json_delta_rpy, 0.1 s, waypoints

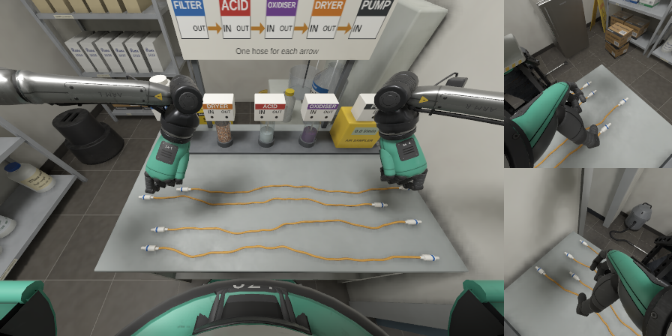R 375 -366 169, 28 -32 -90, -94 -26 -21, 34, tips 16 12 114, 16 78 109, 6 44 74, -10 40 67, -22 39 60. L 367 222 169, 29 31 -90, 94 -26 22, 34, tips 16 -12 113, 16 -78 109, 6 -44 74, -10 -40 66, -22 -39 60. Base. Head 0 49. Camera 112 0 535, 60 0 -80, 0 -100 0

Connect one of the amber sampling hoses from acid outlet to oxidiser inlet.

{"right": {"position": {"x": 9.6, "y": -26.3, "z": -15.4}, "rotation": {"roll": -0.5, "pitch": 1.5, "yaw": -2.0}, "grip": 0.28, "thumb": {"thumb_x": 0.0, "thumb_y": 6.0, "thumb_z": -7.0}, "index": {"index_x": 0.0, "index_y": -2.4, "index_z": -1.7}, "middle": {"middle_x": 0.0, "middle_y": 0.0, "middle_z": -0.1}, "ring": {"ring_x": 0.0, "ring_y": 0.1, "ring_z": -0.2}, "little": {"little_x": 0.8, "little_y": -0.4, "little_z": -0.4}}, "left": {"position": {"x": 10.6, "y": -0.9, "z": -15.4}, "rotation": {"roll": 0.0, "pitch": 1.5, "yaw": 2.0}, "grip": 0.29, "thumb": {"thumb_x": 0.7, "thumb_y": -5.0, "thumb_z": -7.5}, "index": {"index_x": 0.0, "index_y": 3.0, "index_z": -2.0}, "middle": {"middle_x": 0.0, "middle_y": 0.0, "middle_z": -0.1}, "ring": {"ring_x": 0.0, "ring_y": -0.1, "ring_z": -0.1}, "little": {"little_x": 0.7, "little_y": 0.0, "little_z": 0.8}}, "base": {"forward": 0.0, "left": -0.5, "turn_left": 0.0}, "head": {"pan": -0.6, "tilt": -0.6}}
